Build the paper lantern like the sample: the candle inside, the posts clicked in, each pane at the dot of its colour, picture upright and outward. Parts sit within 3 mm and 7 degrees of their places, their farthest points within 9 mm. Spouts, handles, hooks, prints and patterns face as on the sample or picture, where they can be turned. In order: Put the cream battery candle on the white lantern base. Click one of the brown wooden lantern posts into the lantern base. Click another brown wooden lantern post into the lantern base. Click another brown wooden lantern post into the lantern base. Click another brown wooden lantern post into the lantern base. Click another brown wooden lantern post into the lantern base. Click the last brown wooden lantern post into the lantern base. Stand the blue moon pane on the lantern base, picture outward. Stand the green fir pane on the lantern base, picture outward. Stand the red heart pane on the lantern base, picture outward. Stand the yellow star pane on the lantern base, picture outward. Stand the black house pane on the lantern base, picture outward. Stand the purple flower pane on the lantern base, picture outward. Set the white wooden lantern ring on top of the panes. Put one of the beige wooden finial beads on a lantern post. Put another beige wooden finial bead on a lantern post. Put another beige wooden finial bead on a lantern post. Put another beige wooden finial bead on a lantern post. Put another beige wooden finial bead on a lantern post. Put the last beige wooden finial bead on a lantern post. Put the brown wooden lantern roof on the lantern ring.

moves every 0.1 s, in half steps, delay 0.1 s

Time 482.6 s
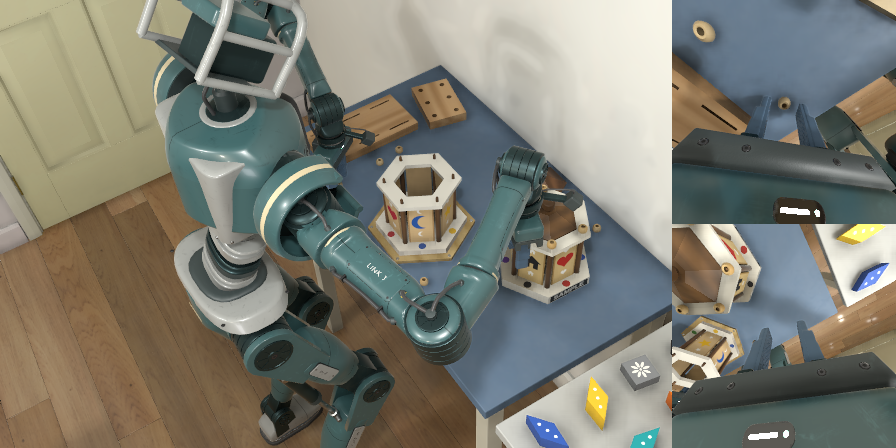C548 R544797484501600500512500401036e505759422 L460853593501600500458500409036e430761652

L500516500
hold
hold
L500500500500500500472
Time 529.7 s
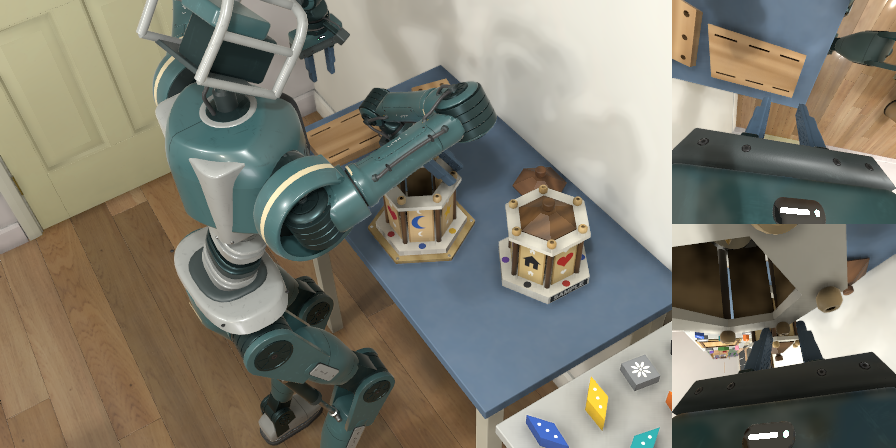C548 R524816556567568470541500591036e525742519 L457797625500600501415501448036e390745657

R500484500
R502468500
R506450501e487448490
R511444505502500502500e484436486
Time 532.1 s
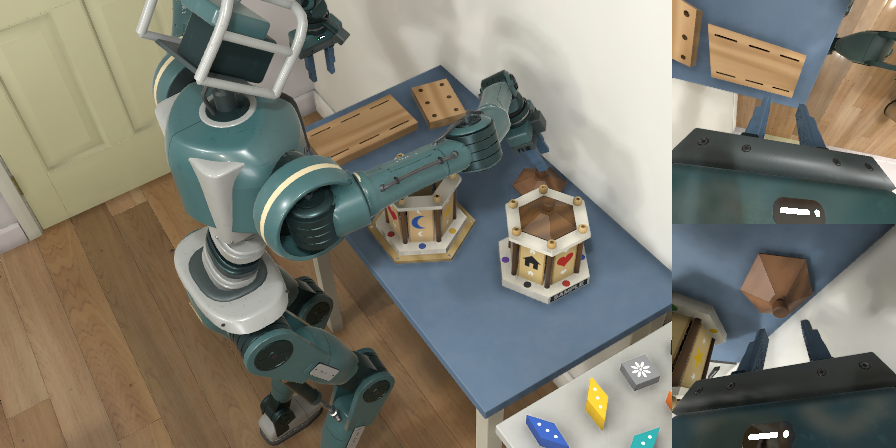C548 R574834579545588489523500597047e529759518 L457797625500600501415501448036e390745658

R498534498500500498500
R500540500
R500536500
R500526500
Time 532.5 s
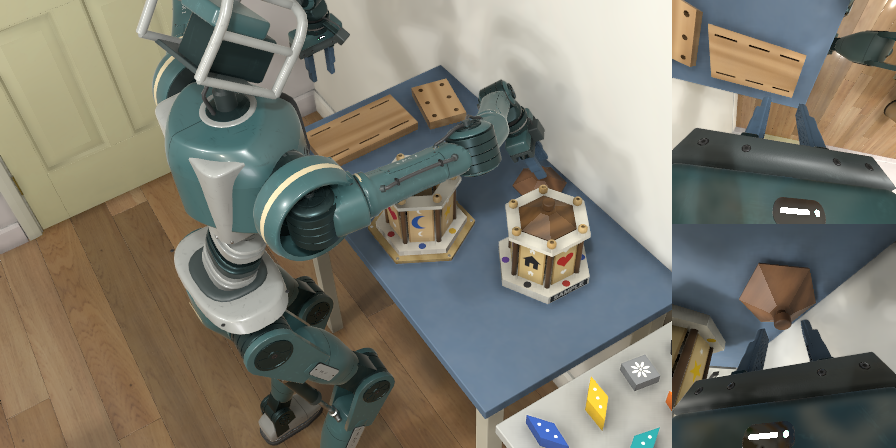C548 R574842579547588490523499597047e528764519 L457797625500600501415501448036e390745658

R500512500
hold
hold
R500500500500500500465
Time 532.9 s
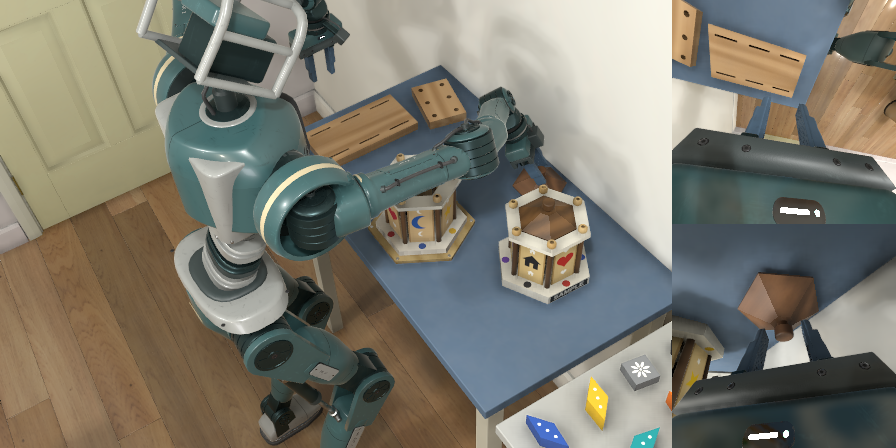C548 R574844579547588490523499597047e528765519 L457797625500600501415501448036e390745658

Re498490502
hold
hold
hold
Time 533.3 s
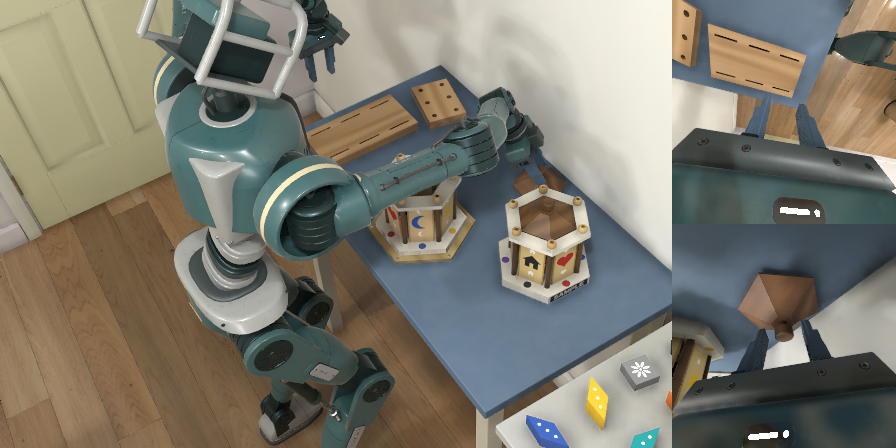C548 R574844579547588490523499597047e527764520 L457797625500600501415501448036e390745657

hold
hold
hold
hold
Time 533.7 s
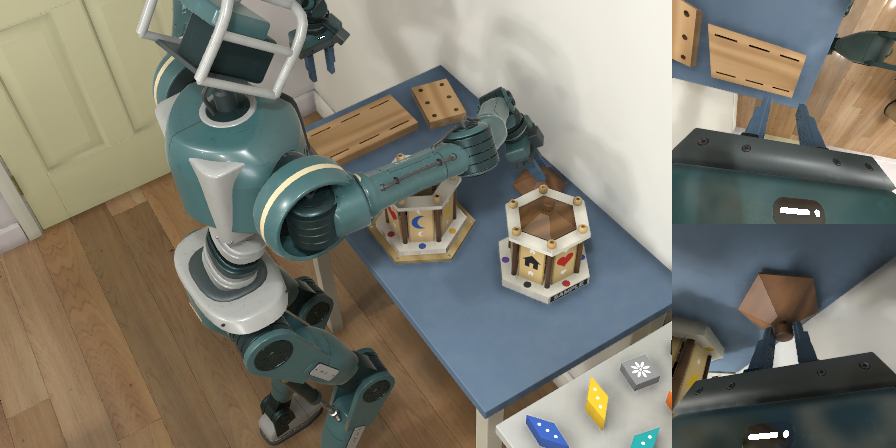C548 R574844579547588490523499597024e527764520 L457797625500600501415501448036e390745657

hold
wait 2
R500482500
R500460500
R502434500
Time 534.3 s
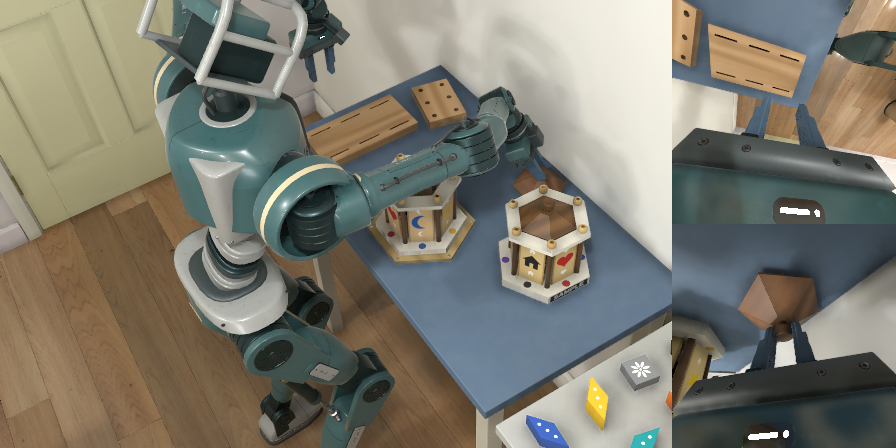C548 R574842579547588490523499597023e528761519 L457797625500600501415501448036e390745658

R500416500
R498402500500500500500
R492394499
R479396493
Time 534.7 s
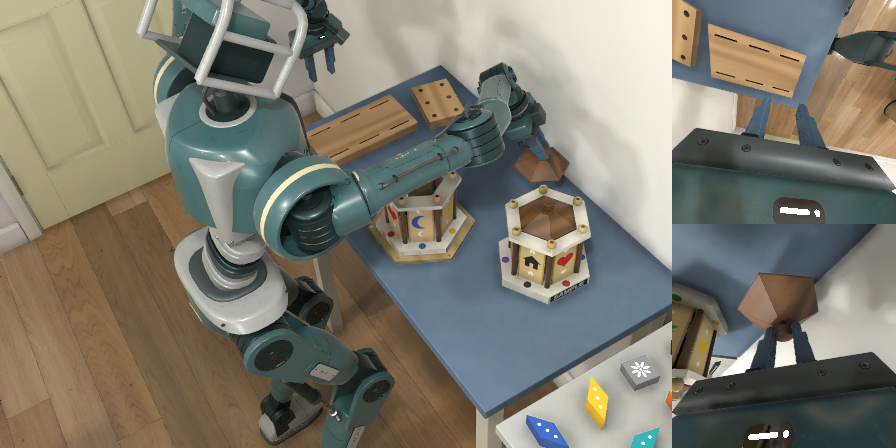C548 R574823579547588490522499597023e529750515 L457797625500600501415501448036e390745658

R461404487
R436424478
R419444472
R405468468
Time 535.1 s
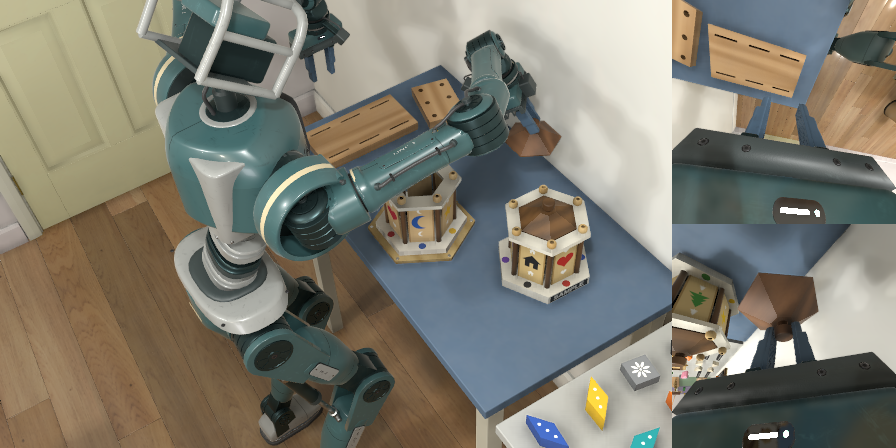C548 R563803575547588491522499598023e529737507 L457797625500600501415501448036e390745658

R399484467e495464475
R398494465e492468483
R396496465
R395498467
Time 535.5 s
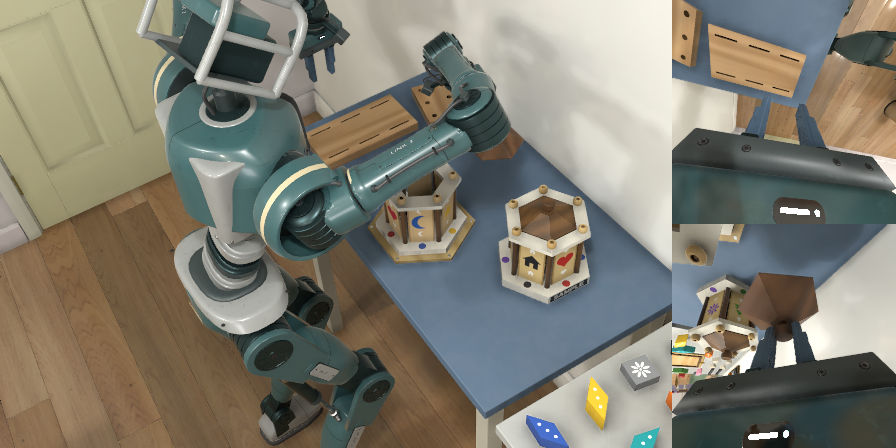C548 R541800568547588491522498598023e528730502 L457797625500600501415500448036e390746657

R395496467
R396496465
R401498467500498502500
R417508473
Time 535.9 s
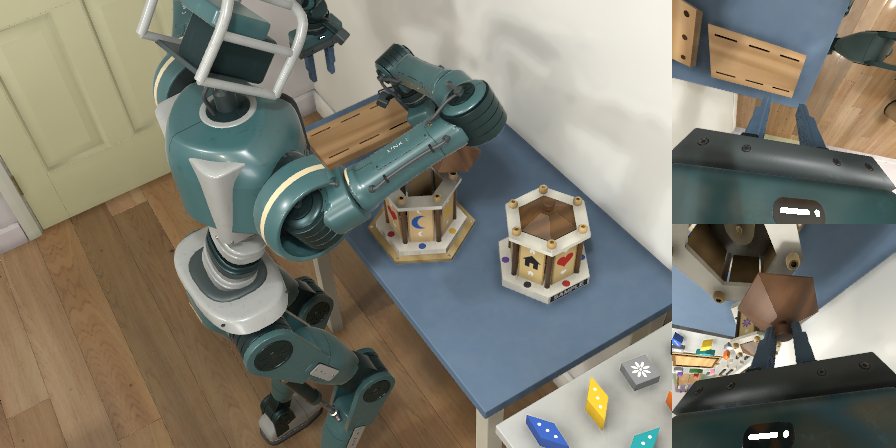C548 R518798561548588491522498598023e526726503 L457797625500600501415501448036e390745657

R436518480e486494529
R461528489
R482530496
R494522497
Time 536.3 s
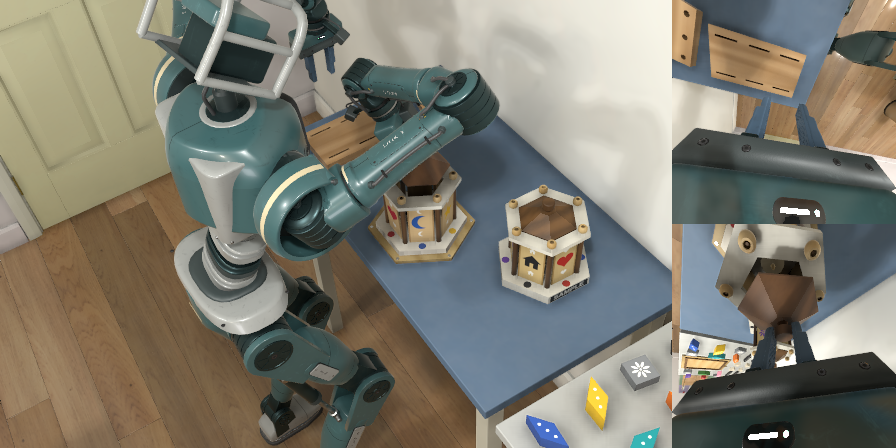C548 R507802558547588491521499598023e524726507 L457797625500600501415501448036e390745657

R498508500500500500500
hold
hold
hold
